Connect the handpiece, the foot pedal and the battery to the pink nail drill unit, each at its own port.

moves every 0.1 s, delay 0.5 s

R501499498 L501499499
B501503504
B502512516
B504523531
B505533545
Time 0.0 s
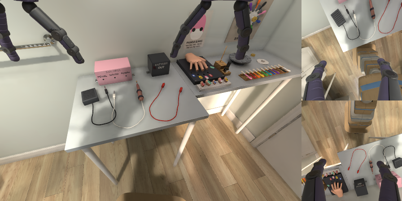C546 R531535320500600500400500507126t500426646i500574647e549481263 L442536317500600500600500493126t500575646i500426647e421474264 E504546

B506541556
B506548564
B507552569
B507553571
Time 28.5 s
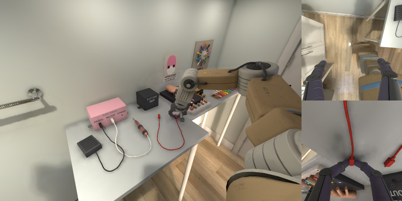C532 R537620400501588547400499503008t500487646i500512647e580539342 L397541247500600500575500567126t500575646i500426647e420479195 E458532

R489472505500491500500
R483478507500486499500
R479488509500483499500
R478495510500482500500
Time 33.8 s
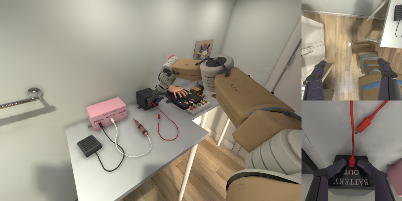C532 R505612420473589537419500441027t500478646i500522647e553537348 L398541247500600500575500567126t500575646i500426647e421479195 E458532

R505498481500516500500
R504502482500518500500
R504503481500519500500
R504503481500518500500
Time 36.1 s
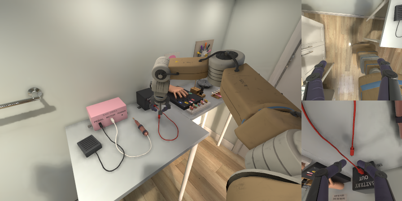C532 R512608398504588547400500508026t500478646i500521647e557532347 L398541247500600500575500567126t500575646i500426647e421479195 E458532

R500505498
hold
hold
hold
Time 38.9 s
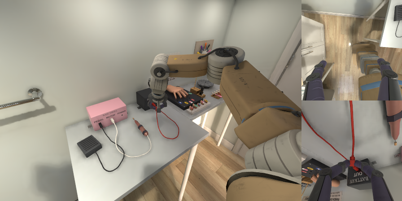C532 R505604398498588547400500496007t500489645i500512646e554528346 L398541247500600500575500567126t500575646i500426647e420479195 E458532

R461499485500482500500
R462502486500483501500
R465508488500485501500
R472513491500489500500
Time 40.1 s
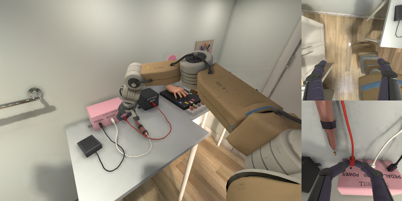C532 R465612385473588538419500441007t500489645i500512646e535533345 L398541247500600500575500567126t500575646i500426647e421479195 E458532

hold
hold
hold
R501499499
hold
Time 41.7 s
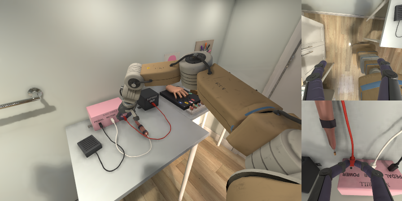C532 R465612387473588538419500442007t500489645i500512646e533533345 L398541247500600500575500567126t500575646i500426647e421479195 E458532

R494498509t500522488i500467480
R495498507t500524486i500463477
Rt500527484i500460473
R498497503t500530481i500457469
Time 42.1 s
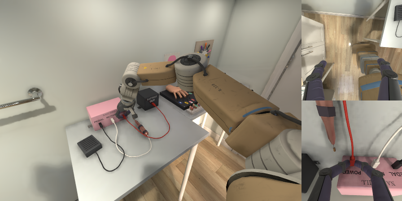C532 R463612390473589538419500441007t500489645i500512646e530534344 L398541247500600500575500567126t500575646i500426647e421479196 E458532

R500497500
R502498498
R503497496
R503497496
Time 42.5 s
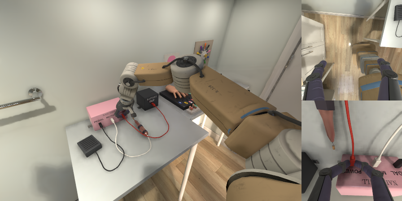C532 R461612392473589537419500441006t500490645i500512645e527535345 L397541248500600500575500567126t500575646i500426647e420479197 E458532

Rt500528483i500459472
Rt500528482i500458471
Rt500530481i500457469
Ri500457468
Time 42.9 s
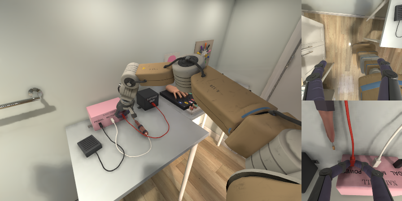C532 R462612391472588538419500441006t500490645i500512645e530535344 L397541248500600500575500567126t500575646i500426647e421479196 E458532

hold
hold
Rt500516492i500475487
Rt500500499i500499500
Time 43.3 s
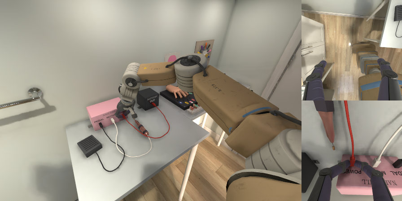C532 R463612391472588538419500441006t500490645i500512646e531534344 L398541247500600500575500567126t500575646i500426647e421479195 E458532

Rt500498500i500502500
Rt500496500i500504500
Rt500489500i500510499
Rt500486501i500513500
Rt500490501i500509501
R500499498i500504501
hold
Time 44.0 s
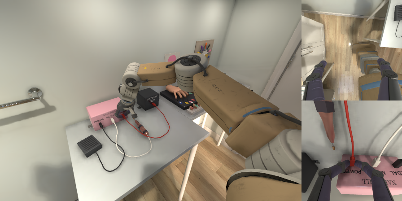C532 R463612390472588538419500441011t500487645i500515646e531534344 L398541247500600500575500567126t500575646i500426647e421479195 E458532

Rt500499500
R502493497
R505483493e504489499
R510474486501500501500e513482500
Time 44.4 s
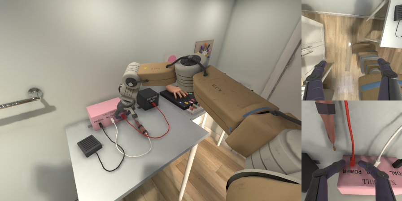C532 R463612390472588538419500441035t500474646i500526646e531534345 L398541247500600500575500567126t500575646i500426647e421479195 E458532

R517467477503500502500
R521465470504500503500
R523466467505500503500
R520472472504500503500
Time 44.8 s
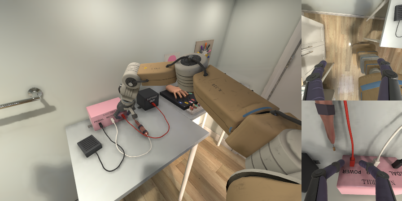C532 R463610390472588538419500441036t500474646i500526647e533532344 L398541247500600500575500567126t500575646i500426647e421479195 E458532

R516479478503500502500
R509487487502500501500
R504494494
hold
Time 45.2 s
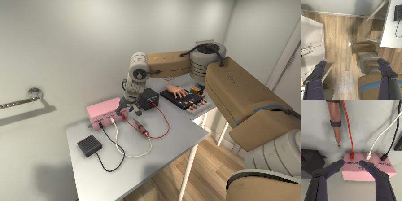C532 R470597380469585543419500441036t500473646i500526647e546524345 L398541247500600500575500567126t500575646i500426647e421479195 E458532

hold
R500498498
R500498498
hold
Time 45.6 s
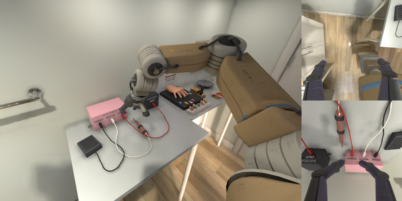C532 R476589373466582547419500441036t500473646i500526647e551521344 L398541247500600500575500567126t500575646i500426647e421479196 E458532

hold
hold
hold
hold
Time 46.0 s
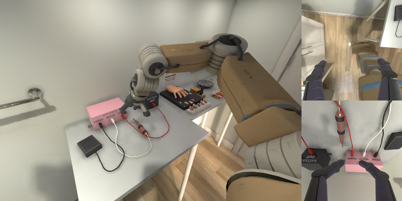C532 R476589372466582547419500441036t500473646i500526647e551521344 L398541247500600500575500567126t500575646i500426647e421479195 E458532

hold
hold
hold
hold
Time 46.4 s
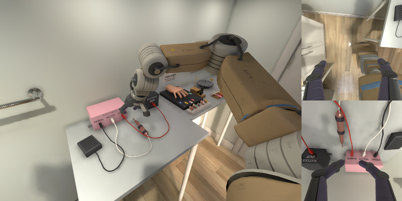C532 R476589372466582547419500441036t500473646i500526647e551521344 L398541247500600500575500567126t500575646i500426647e421479195 E458532

done
